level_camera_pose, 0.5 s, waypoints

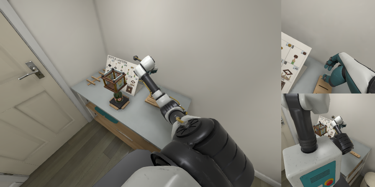R 71 487 675, -10 97 21, 53 -12 84, 18, tips 15 30 124, 24 63 126, 6 63 125, -10 40 66, -21 39 59. Base. Head -41 46. Camera 1476, 1 73 68, 100 -1 0
R518622419490597521553488584018t500500500i500500500m500500500r500500500l500500500 B500500500 E500500

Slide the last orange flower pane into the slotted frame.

R546652424489597520553489584018l501500500
